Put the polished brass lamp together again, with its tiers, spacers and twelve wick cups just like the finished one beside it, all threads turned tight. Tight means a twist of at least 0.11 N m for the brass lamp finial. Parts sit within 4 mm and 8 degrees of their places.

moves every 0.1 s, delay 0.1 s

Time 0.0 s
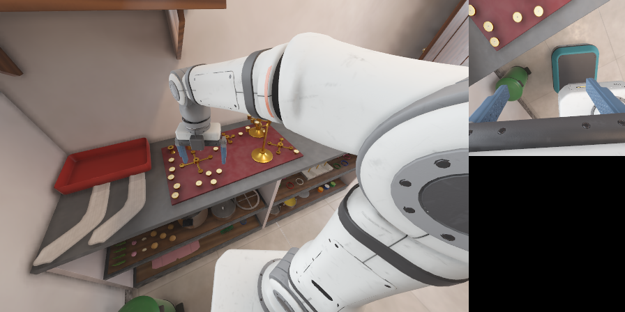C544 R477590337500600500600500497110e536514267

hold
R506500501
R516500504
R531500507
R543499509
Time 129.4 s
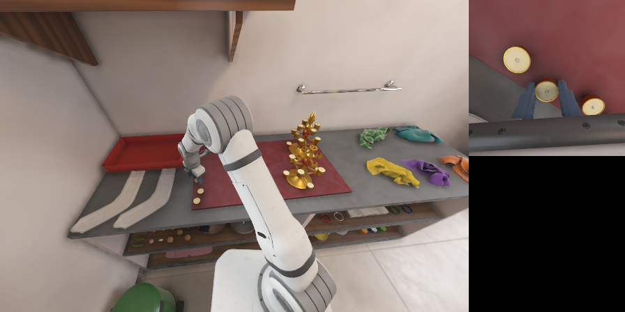C544 R453666374500600500574500433030e494544319

R512474501
R525468503
R538468504
R547471505
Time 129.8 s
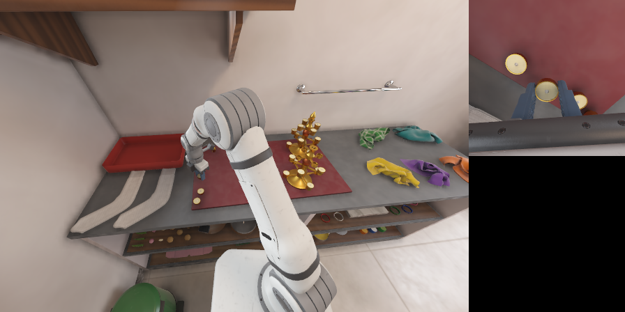C544 R460655374500600500574500433030e500538316

R552475504
R553477503
R554478502
R554478501
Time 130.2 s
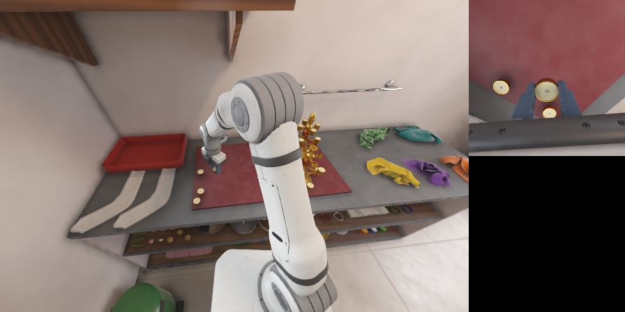C544 R480645376500600500574500433030e512530311

R554479500
R553479499
R553479498
R554479498
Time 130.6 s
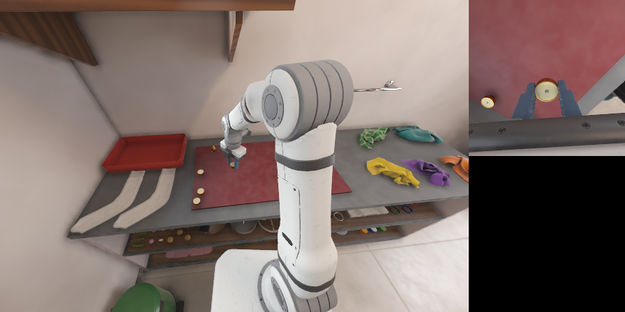C544 R502637376500600500574500433030e524524305

R554479498
R554480498
R554481498
R555482500
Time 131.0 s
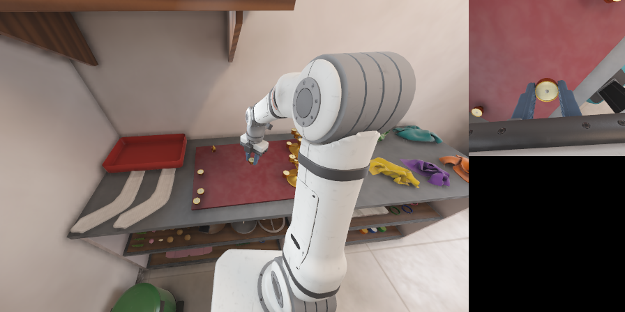C544 R523629374500600500574500433030e533520298

R555483501
R555484502
R556485502
R556487504
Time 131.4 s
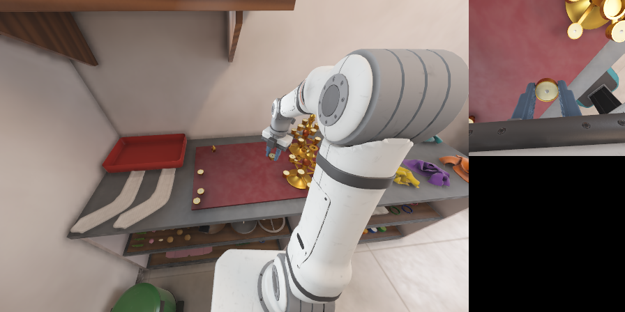C544 R548621375499600500574500433030e541519293

R556489505
R554492505
R547496504
R535501504500499499500
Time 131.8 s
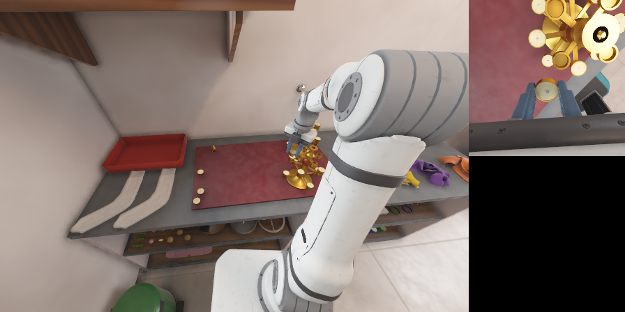C544 R567618376500600500574500433030e545519294

R520504503
R508503502
hold
hold
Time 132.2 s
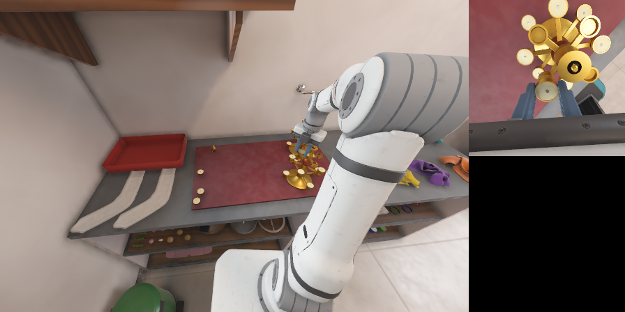C544 R575619377500600500575500433030e549521297

R499504500
R499509500
R499511500
R500509500
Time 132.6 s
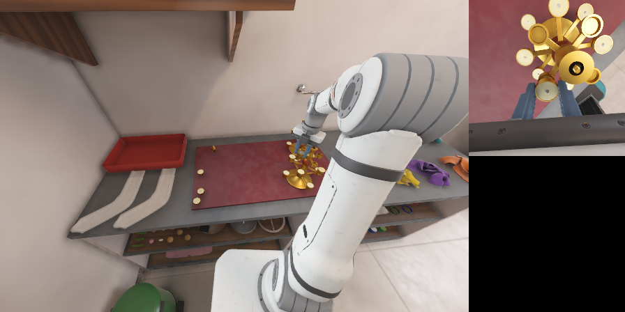C544 R575622377500600500575500433030e549521298

R500506500
R500503500
hold
R500500500
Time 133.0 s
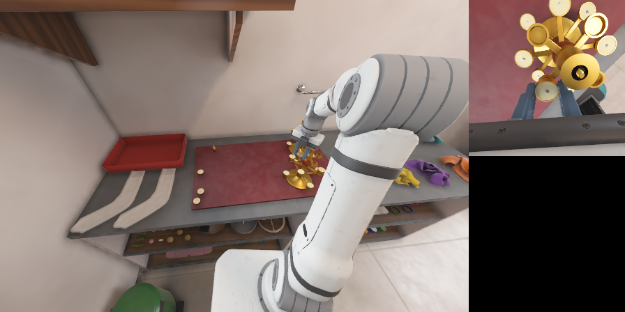C544 R575624377500600500575500433030e549521299

hold
hold
R500500500500500500513
hold
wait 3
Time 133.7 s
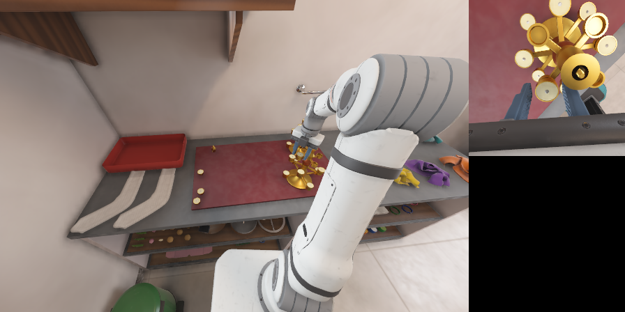C544 R575624377500600500575500433043e549521299

hold
R500495500
R500486500
R494481499
R484482497
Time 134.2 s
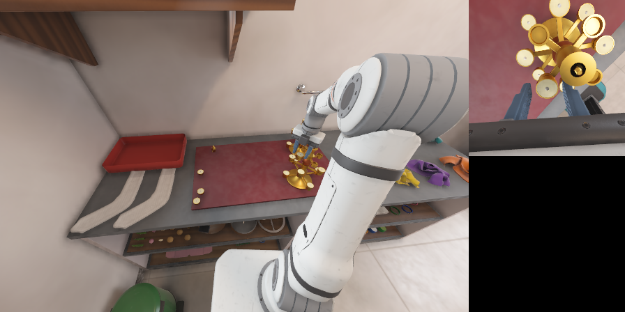C544 R575620377500600500575500433043e549521298

R470488494500501500503
R456494492
R447500490
R444505489
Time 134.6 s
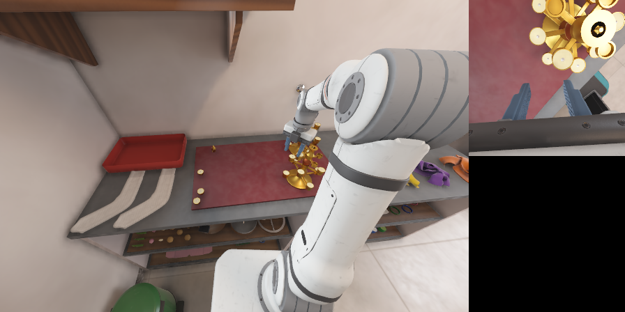C544 R561616375501600500574500433046e545519293

R444509489
R445513489500500501500
R445516489
R446518489
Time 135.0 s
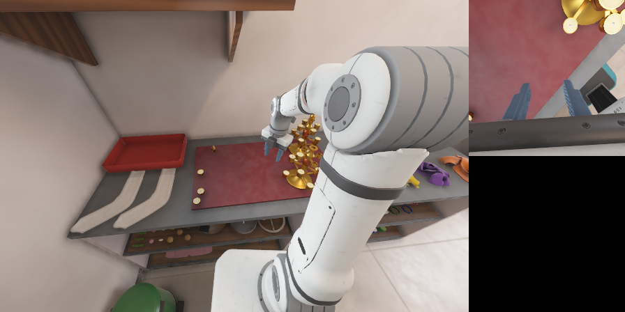C544 R539620371501600500574499433046e539518289

R447519488500499501500
R448521489
R448522489500499501500
R448523489
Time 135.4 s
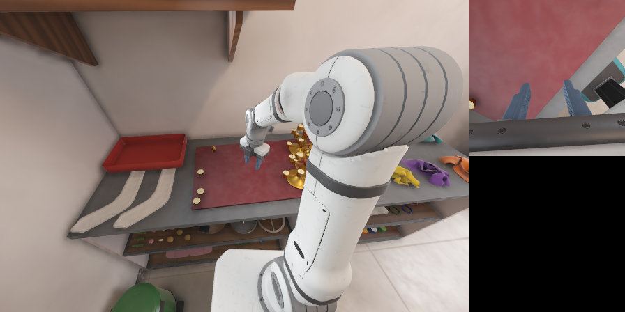C544 R518628366500600500575500433046e534518290

R448524489500499500500
R449524490500499500500
R449525491500498501500
R449525492
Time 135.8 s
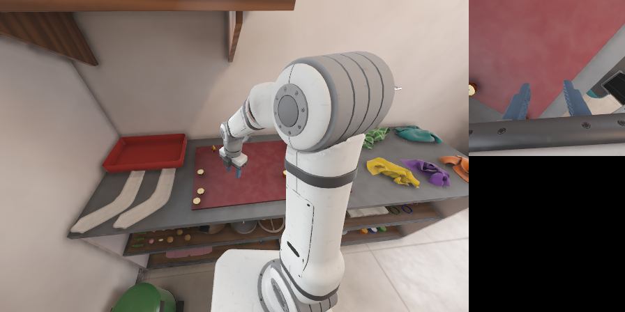C544 R497638362501600500575499434046e526520295

R449525492
R448525493
R449525493500499500500
R450526494
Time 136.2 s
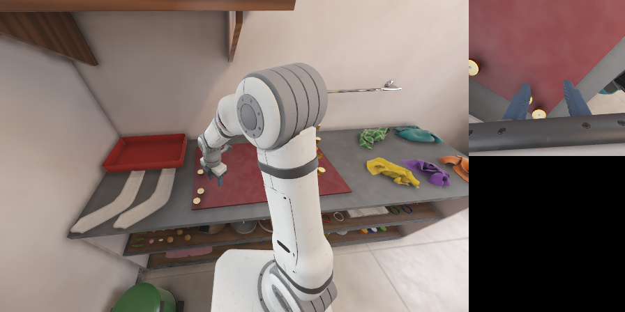C544 R476648359500600500576500435046e515525301

R457525494
R469522496
R482515498
R492507499
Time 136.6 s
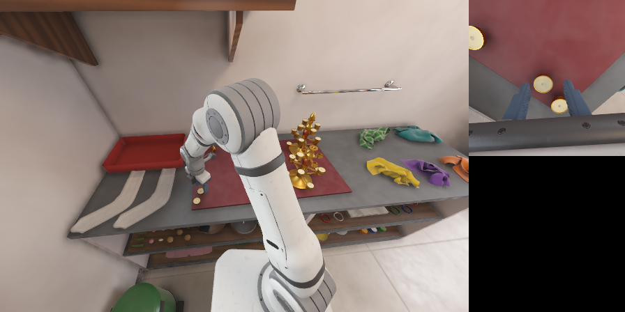C544 R461657357501600500577499436046e503531307

R498501500500500501500
hold
hold
R500510500
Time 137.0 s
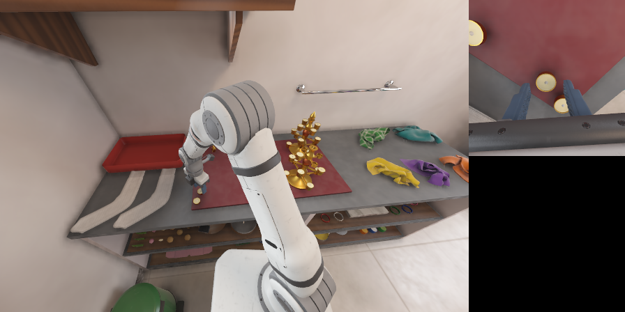C544 R460658357500600500577500436046e501532307

R500519500
R500520500
R499513501
R500506500
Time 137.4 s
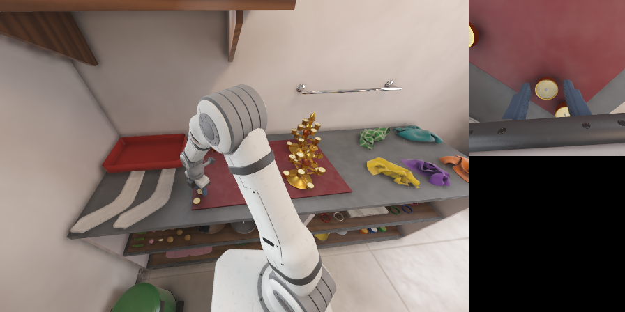C544 R460665357500600500577500436046e498536311

hold
hold
R500500500500500500460
R500500500500500500460
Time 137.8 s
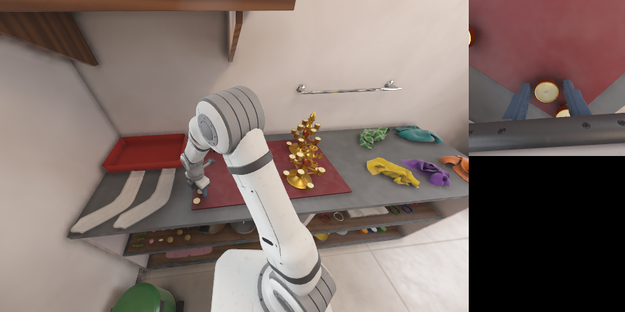C544 R460666357500600500577500436044e498536311

R500500500500500500460
R500500499500500500465
hold
R500500500
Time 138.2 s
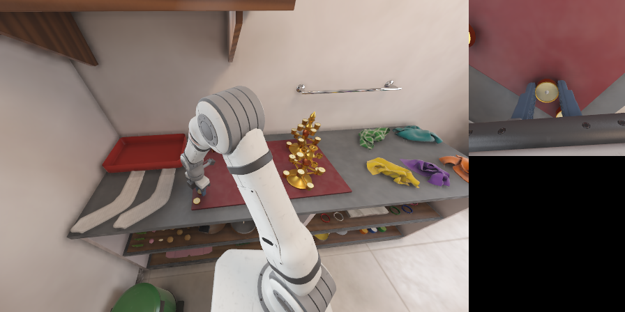C544 R460666357500600500577500436030e498536311

R501498500
R503489500
R508478500
R521468501
R536465502
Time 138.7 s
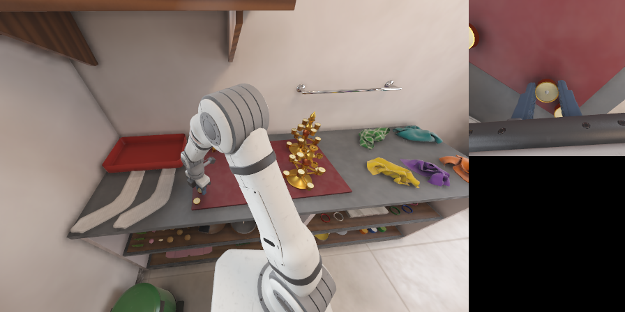C544 R461662357500600500577500436030e500534309

R547466502
R552469502
R554473502500501499500
R555474503
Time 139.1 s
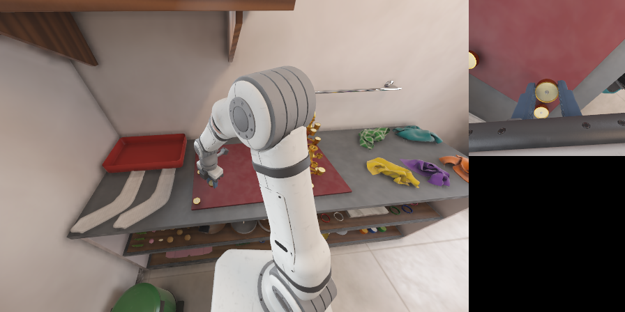C544 R478648358499600500577500436030e514525301

R556475503
R556475503
R556476503
R556476503500499500500
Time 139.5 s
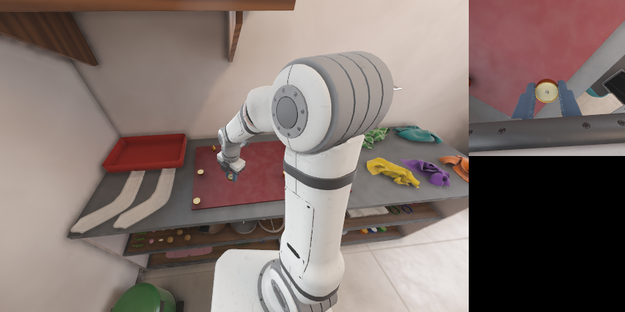C544 R500638359500600500576500435030e526519293

R556476504
R557476504500498499500
R557478505
R557480505500498499500
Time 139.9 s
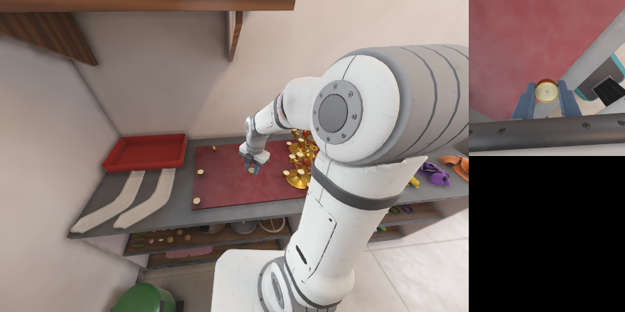C544 R525628360499600500577501437030e536516283

R558482505500498499500
R559483506500498499500
R560485506500497499500
R560488507
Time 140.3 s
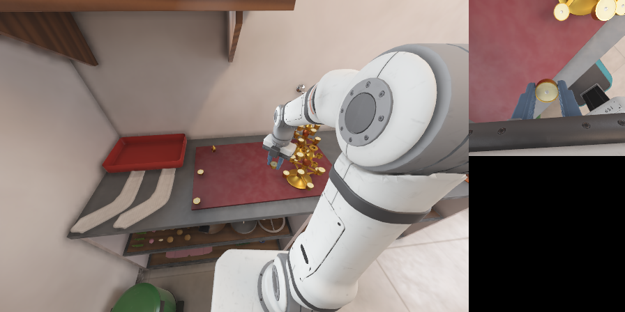C544 R548620362499600500579501438030e541516281

R561492507500497499500
R561494508499497499500
R560497508500497499500
R557500508500498499500
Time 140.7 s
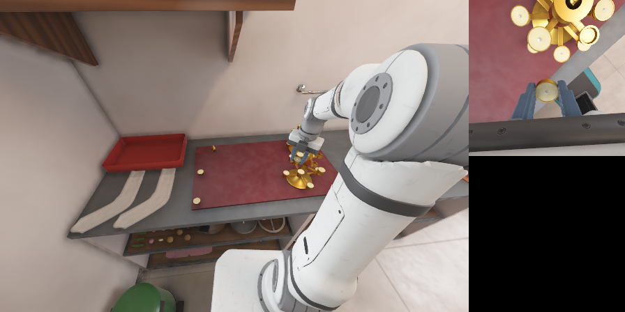C544 R569617364499600500581500441030e545517284

R546505506500498499500
R532507505
R516506503
hold
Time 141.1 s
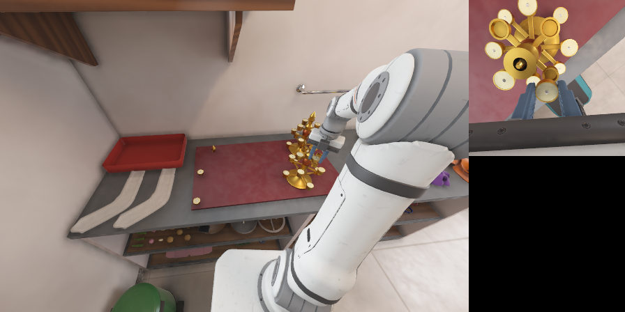C544 R588619366500600500583500444030e552519291

hold
hold
R500505501
R500510501
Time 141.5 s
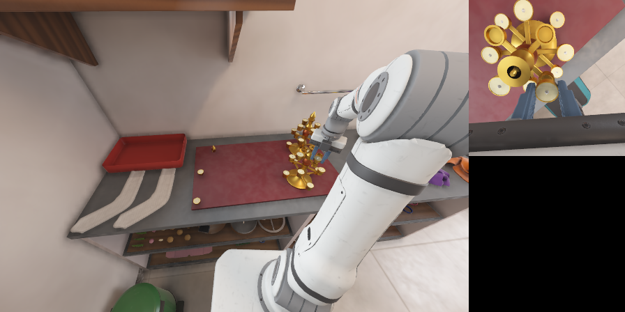C544 R589619366500600500583500444030e552519292

R500512501
R500510500
R500506500
R500504500
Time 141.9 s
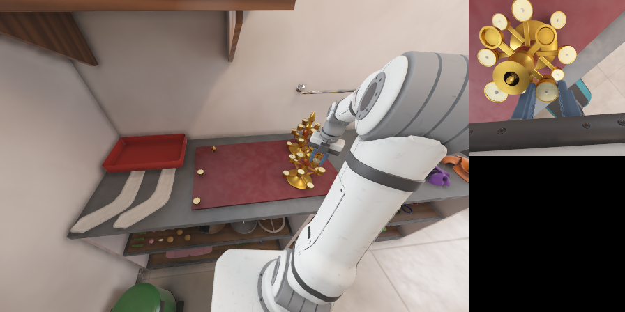C544 R589623367500600500583500444030e553520294

hold
hold
hold
R500500500500499500513
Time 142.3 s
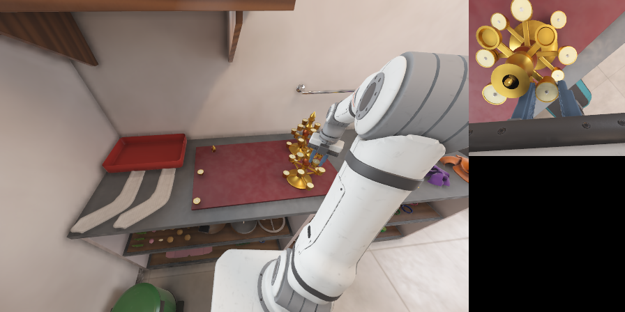C544 R589624367500600500583500444030e553520294

hold
hold
hold
R499495500
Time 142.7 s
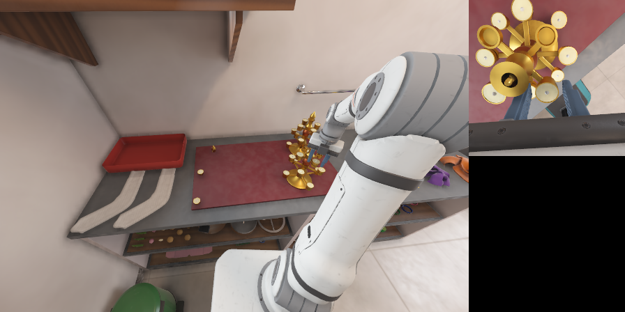C544 R589624367500600500583500444043e553520294

R499485500
R494479499
R484480497500501500500
R470488494500501500503
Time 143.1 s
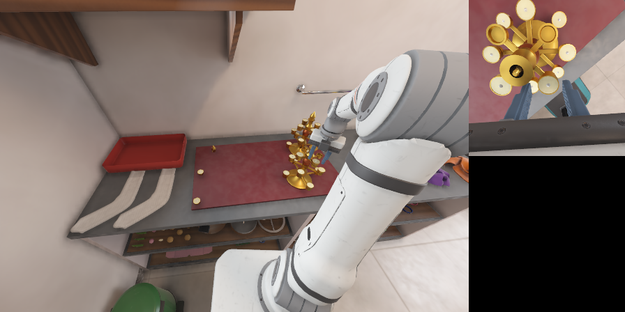C544 R586617366500600500583500444043e550519290

R456496491501501500500
R447504489501501500500
R443509488
R443513488500501500500
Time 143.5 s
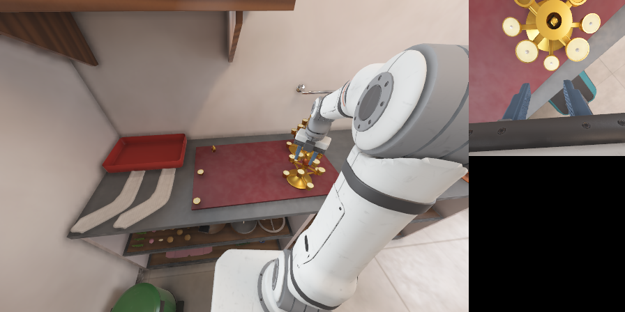C544 R569617363501600501582500443046e545517284

R444515489500502500500
R444516489
R445518489500502501500
R445519489
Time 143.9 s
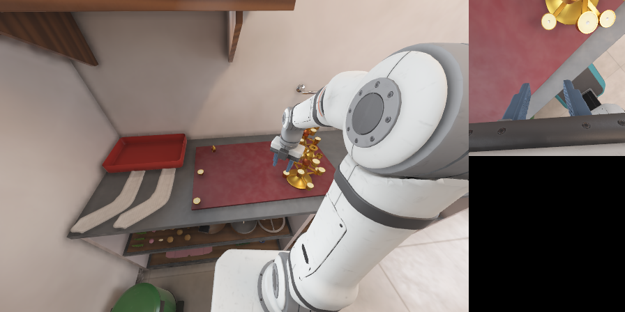C544 R547623359502600501581499441046e540516280

R445520490500502501500
R445521490500502501500
R445521490500502501500
R445521490500502501500
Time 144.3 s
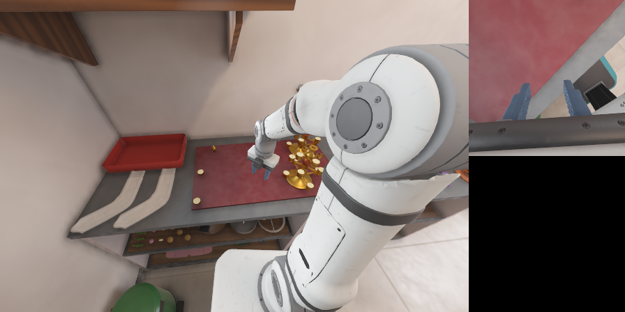C544 R525631355501600501579500439046e536516281

R445521491500502501500
R445522491500502501500
R445522491499502501500
R445521491499502501500
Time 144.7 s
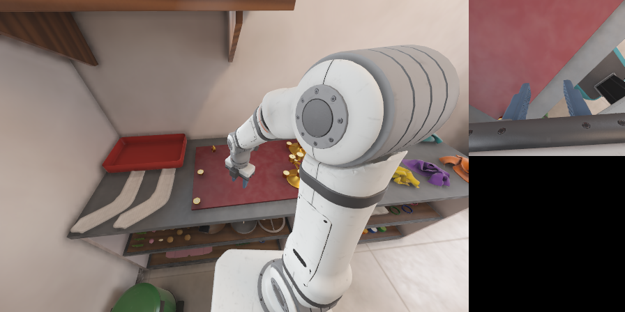C544 R503640351501600501577500437046e530517286

R444521492499502501500
R444520492500502501500
R444520492500502501500
R444519492500502501500
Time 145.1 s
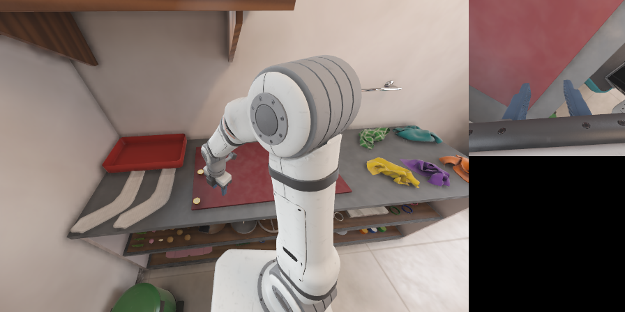C544 R481648347501600500576499435046e519521294

R445520492500502501500
R452520493500502501500
R464519495
R478514498
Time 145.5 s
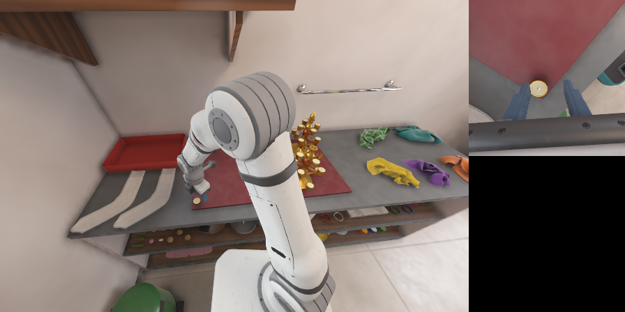C544 R461656344501600500574500433046e505527299

hold
hold
R500500500
hold
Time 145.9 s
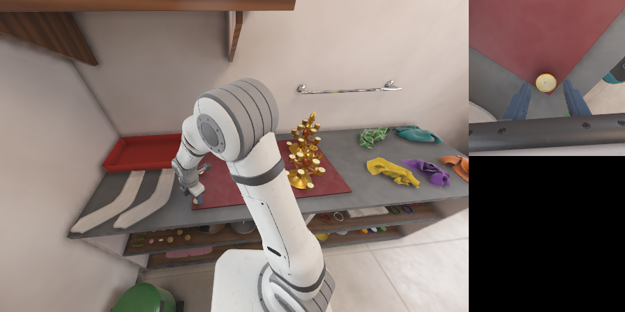C544 R457658344500600500574500432046e500529301

R499502500
R499509500
R499518501
R499519501
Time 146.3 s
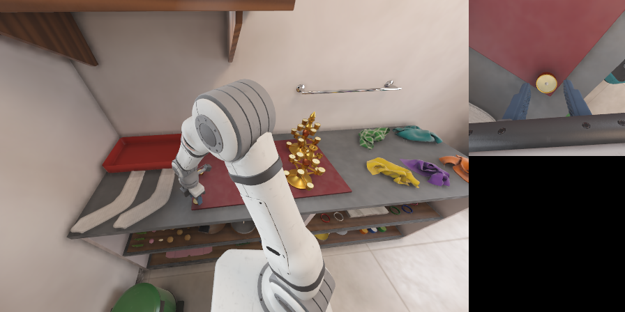C544 R457661344500600500574500433046e500530301

R500514500
R500506499
hold
hold
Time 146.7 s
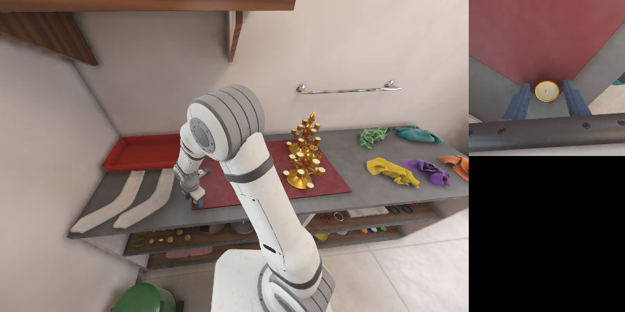C544 R457666344500600500574500432046e497533304

R501500500500500500460
R500500500500500500460
R500500500500500500460
R500500500500500500464
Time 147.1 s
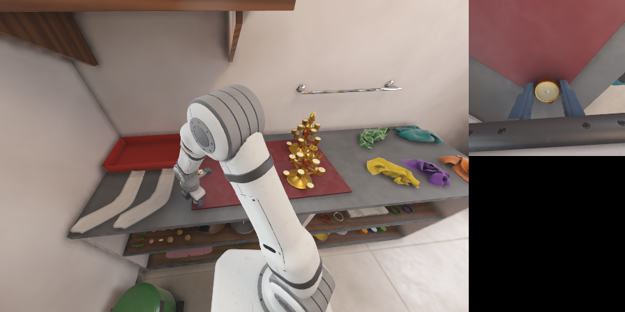C544 R457666344500600500574500433032e497533304

hold
hold
R501498500
R502489500
R506478499
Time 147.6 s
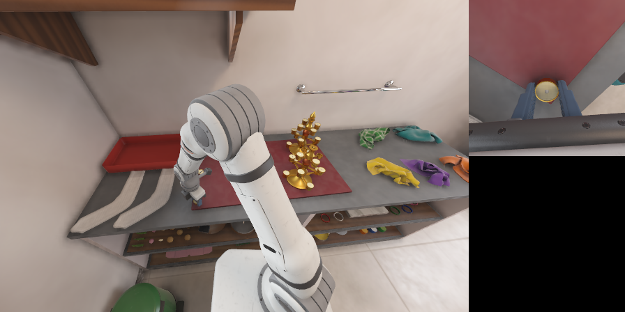C544 R457664344500600500574500433030e498532303

R519470498
R534468498
R546471500
R553476504
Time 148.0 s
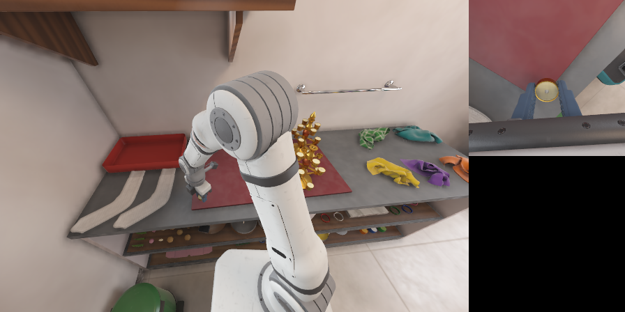C544 R466654343500600500574501432030e506526298

R556480508
R557482513500501499500
R556484517
R556485520500502499500
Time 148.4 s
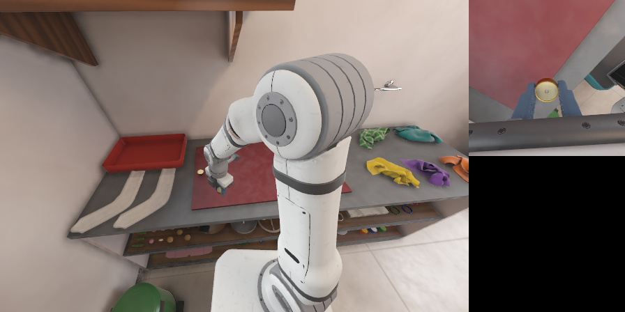C544 R491645348499600500573501432030e523519291

R554485524
R553484527500502499500
R552484529500502499500
R551484530500503499500
